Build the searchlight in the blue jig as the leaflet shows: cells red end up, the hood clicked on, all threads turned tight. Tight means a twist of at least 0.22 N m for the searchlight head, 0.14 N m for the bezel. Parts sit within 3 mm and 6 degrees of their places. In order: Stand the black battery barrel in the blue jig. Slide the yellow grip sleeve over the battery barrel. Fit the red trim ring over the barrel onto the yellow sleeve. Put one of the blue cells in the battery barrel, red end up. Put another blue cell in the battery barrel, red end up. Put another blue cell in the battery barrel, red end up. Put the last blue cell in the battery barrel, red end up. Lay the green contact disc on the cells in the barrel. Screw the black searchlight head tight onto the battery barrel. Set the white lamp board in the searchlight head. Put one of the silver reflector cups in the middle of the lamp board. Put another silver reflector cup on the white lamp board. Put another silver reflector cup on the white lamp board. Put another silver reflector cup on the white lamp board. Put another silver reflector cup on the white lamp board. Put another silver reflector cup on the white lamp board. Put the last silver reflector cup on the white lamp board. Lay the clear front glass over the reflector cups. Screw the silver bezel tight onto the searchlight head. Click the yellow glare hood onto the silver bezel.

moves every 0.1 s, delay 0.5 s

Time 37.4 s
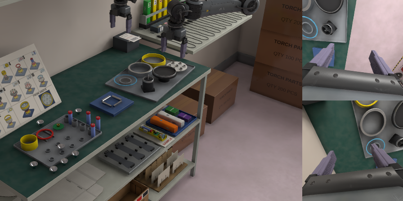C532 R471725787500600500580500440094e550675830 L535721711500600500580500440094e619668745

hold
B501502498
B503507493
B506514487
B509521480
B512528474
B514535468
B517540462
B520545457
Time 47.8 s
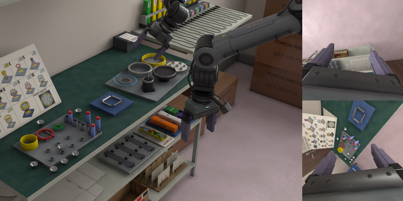C532 R504702670442581492581559507094e565656756 L546706533500600500417500444094e607597520

R539515523511482488500e480473499
R534514530512484488500e482474500
R529512535512487489500e485477500
R524509537513491490500e487479500
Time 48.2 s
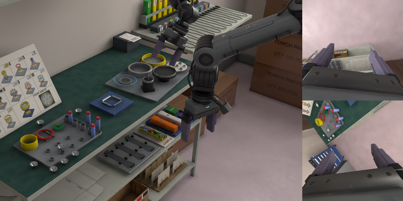C532 R524705657460587471574550545094e552645756 L546706533500600500417500444094e607597520

R519506536512493491500e489481499
R514503532511494493500e491484500
R511502528509496494500e493487499
R508501521507497496500e495490499
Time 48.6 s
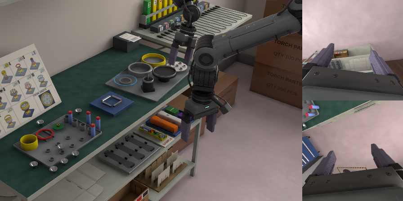C532 R540712669483596478566528570094e543633757 L546706533500600500417500444094e607597520

R505500515505498497500e497494499
R502499508e499496499
R501500502501500499500
hold
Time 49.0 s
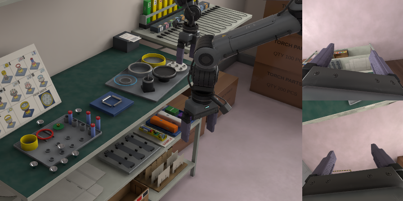C532 R548714684496600494560507580094e538625757 L546706533500600500417500444094e607597520

R500500499
hold
B501500499
B506501492
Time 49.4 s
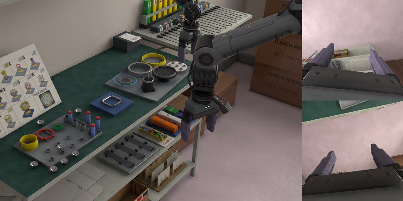C532 R550715690500600500559500581094e537622758 L546706533500600500417500444094e607597520

B515504480
B525507467
B534509456
B541511446
B548512437
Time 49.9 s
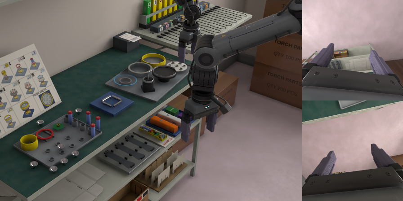C532 R550715689500600500559500581094e537622757 L546706533500600500417500444094e607597520

L499500500 B553513431
B556513427
B557513424
B557513425
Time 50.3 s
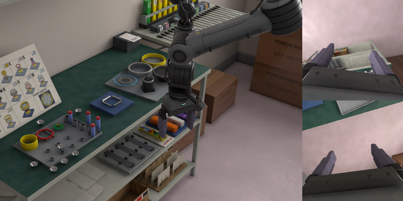C532 R541715694500600500567500574094e536622764 L519706539500600500411500454094e573597519

B556513427
B553512431
B548511437
B541510446
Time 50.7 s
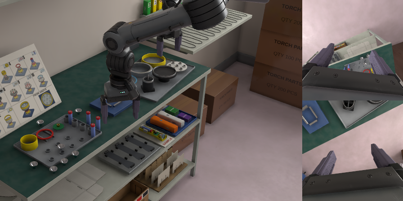C532 R527715703500600500580500560094e535622772 L477706554500600500404500471094e532597524

B533509455
B525507466
B516504478
B507502491
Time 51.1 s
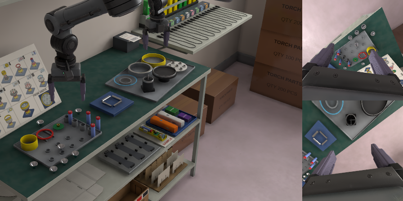C532 R512715719500600500592500538094e537622785 L426706588500600500400500496094e467597547

hold
hold
hold
hold
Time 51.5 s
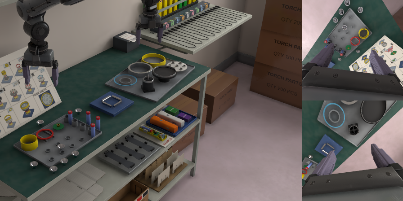C532 R507715728500600500596500527094e539622789 L406706608500600500400500507094e446597560

hold
hold
R500503500e500503500 L500503500e500503500
R500509500e500509500 L500509500e500509500
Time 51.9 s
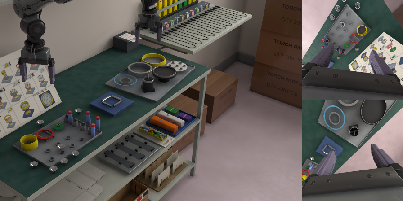C532 R506715729500600500597500526094e539622790 L404706610500600500400500509094e443597562

R501516500e500516500 L500516500e500516500
R500522500e500521500 L500522500e500521500
R500526500e501524499 L500526500e499523501
R500524500e501522499 L500523500e499521501
R500520500e500520500 L500520500e500519501
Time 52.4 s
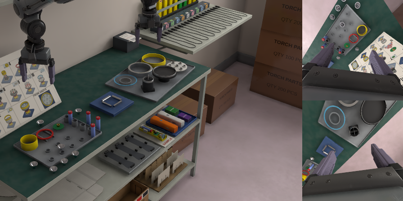C532 R506715729500600500597500526094e539622790 L404706610500600500400500509094e443598562

R500519500e500520500 L500520500e500520500
R500519500e500520500 L500520500e500520500
R500519501e500519500 L500519500e500519500
R500519500e500519500 L500519500e500520500
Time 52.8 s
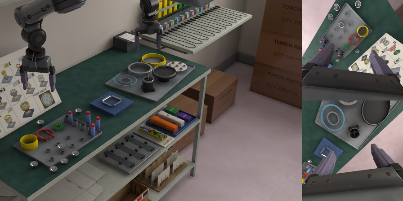C532 R506724729500600500597500526094e539631790 L404716610500600500400500509094e443606562

R500519500e500519500 L500518500e500519500
R500519500e500519500 L500518500e500519500
R500520500e500519500 L500519500e500520500
R500518500e500519500 L500519500e500519500
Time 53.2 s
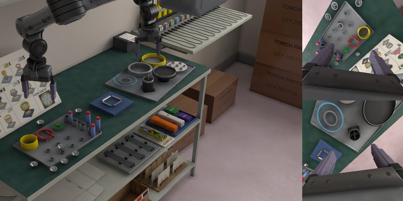C532 R506733729500600500597500526094e539640790 L404725610500600500400500509094e443615562

R500515500e499517501 L500516500e501518499
R500509500e499512501 L500509500e502514498
hold
hold
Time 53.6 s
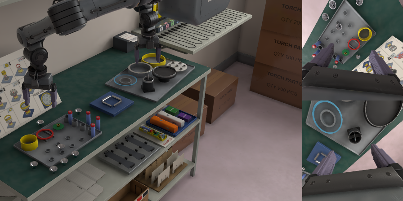C532 R506742729500600500597500526094e539648790 L404733610500600500400500509094e443623562

hold
hold
hold
R504510503500496500490
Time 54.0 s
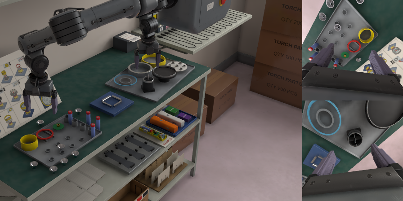C532 R506748729500600500597500526094e539656790 L404740610500600500400500509094e443631561

R507519506500491500500
R507522506500490500500
R502520503500492500500
R501513501500495500500
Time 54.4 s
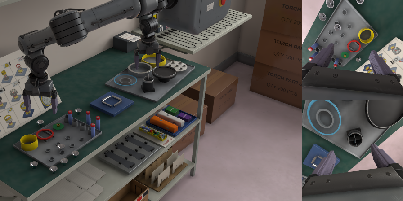C532 R506748729500600500597500526094e539655790 L404740610500600500400500509094e443631562

R500504500
hold
hold
hold
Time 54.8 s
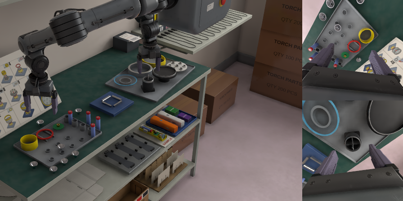C532 R509756731500600500593500537084e542658790 L404740610500600500400500509094e443631562

hold
R500510500500500500496
R499521500
R500525500
R500523500500500501500
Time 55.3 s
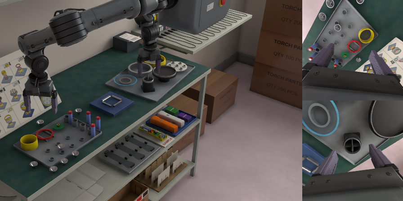C532 R509758731500600500592500540084e542659790 L404740610500600500400500509094e443631562

R500522500
R500519500
R500511500
R500503500
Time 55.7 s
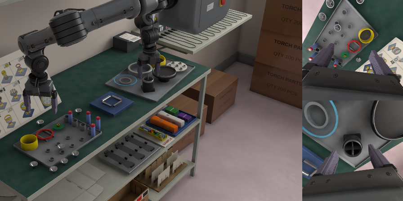C532 R508764731500600500592500539080e543661789 L404740610500600500400500509094e443631562

hold
R500500500500500500472
R500500500
hold
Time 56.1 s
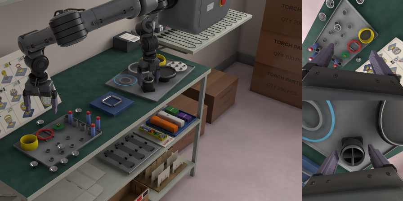C532 R508773731500600500592500540080e544666786 L404740610500600500400500509094e443631562

hold
hold
hold
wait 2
R500500500500500500492
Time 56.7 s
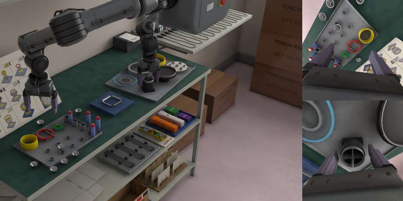C532 R508773731500600500592500540076e544666786 L404740610500600500400500509094e443631562

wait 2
R500489500 L490507499500503500489
R498479498500499500500e494489504 L481516498500506500500
R487476490500494500500 L475527498500509500500
R477479478500489500500 L473535497500511500500
R469484468500486500500 L477541496500511500500
R465489466500485499500 L483542497500511501500
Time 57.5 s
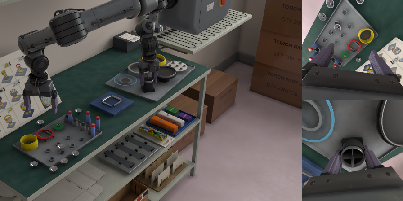C532 R508773731500600500592500540057e544666786 L404740610500600500400500509094e443631562

R464492465500485500500 L490537499500509501500e490517522
R464493464500485500500 L495528500500506501500
R464495464500485500500 L497514500500504501500
R464497465500485500500 L500504499
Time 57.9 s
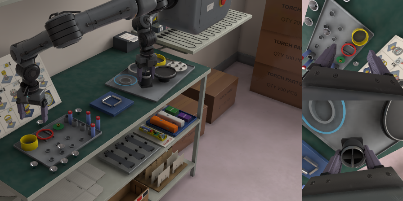C532 R503764726499600500588501547057e537663785 L394751609501600500402501522083e437637570

R464499465500485501500
R466502466500486501500
R473506473500488500500
R481508481500491500500
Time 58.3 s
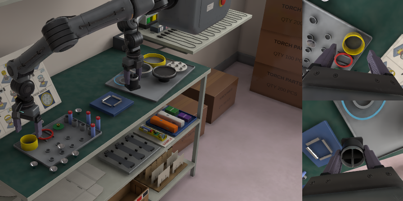C532 R487760711500600500575500566057e520662771 L389767609500600500406500534083e433645580

R490505491
hold
hold
hold
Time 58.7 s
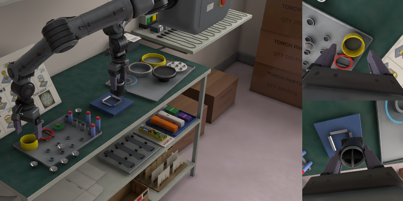C532 R471760696500600500558500581057e507661753 L389768609500600500407500536083e433645580

R499507501499499501500 L499509499500499500496
R499513502499498501500 L498518498500498500500
R501514502 L500521500
R500511500 L500517499
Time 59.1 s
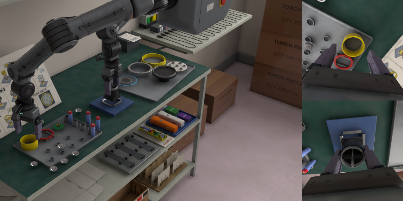C532 R466762691500600500551500586057e504662745 L389768609500600500407500536083e433645580

R500509500 L499509499
R500508500 L500503500
R500505499
hold
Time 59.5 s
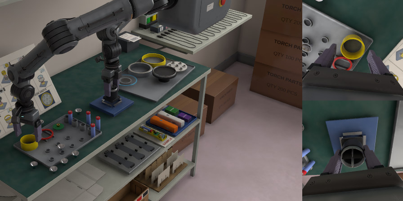C532 R466766692499600499550501587057e505664745 L388773608500600500406500534083e433649583

hold
L500500500500500500484
hold
hold
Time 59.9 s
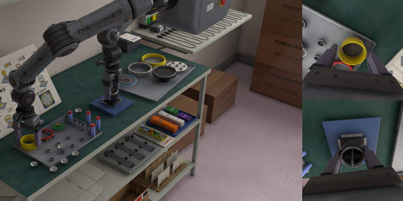C532 R466769692499600499550501587057e506665744 L388776608500600500406500534079e433651585

hold
L500500500500500500495
hold
hold
R501501500500500500517
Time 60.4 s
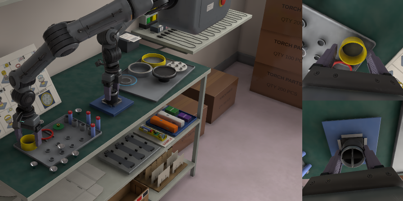C532 R466769692499600500550501587057e505665744 L388776608500600500406500534072e433651585

hold
hold
hold
hold
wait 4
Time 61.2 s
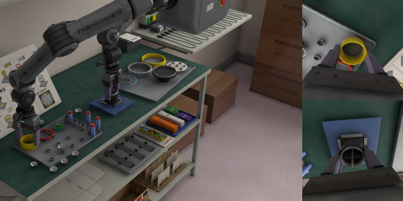C532 R466770692499600500550501587060e505665744 L388776608500600500406500534066e433651585

hold
R500490500 L500489499
R500478500e495487509 L502478501
R498471500e494483511 L509473511
R500467501500499500500 L519474523
R505461506500496500500 L528478532
R510457512500492500504e495466523 L531482536e500491497
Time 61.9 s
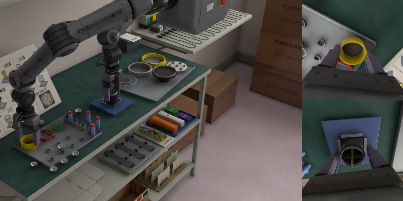C532 R466770692499600499550501587074e505665744 L388776608500600500406500534066e433651585

R519463522500491499500e497458529 L533486537e498494502
R527474530500491499500e505463535 L533487538
R533485535500491499500e515478539 L534489538
R535493537500491499500e522488540 L534489538
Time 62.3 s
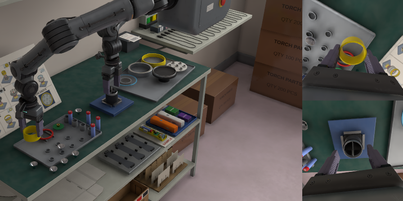C532 R466758692499600499549501587074e504659748 L392766613499600500406499534066e434645578

R535500537500491499500e525492538 L533490538
R535504537500491500500 L533491538
R534507537500490500500e533502535 L534491538
R534509537500490500500e537504534 L534492538
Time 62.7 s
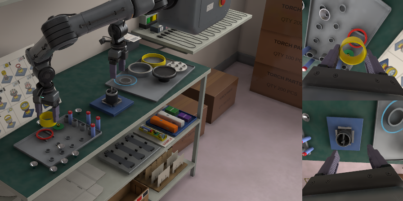C532 R474742700499600499538501592078e504643761 L407759629499600500406499534066e433642578

R534511537500491499500 L534493538
R534513537500491499500 L534493538
R533515536500491500500 L533493538e491508538
R533516535500491500500 L534494539
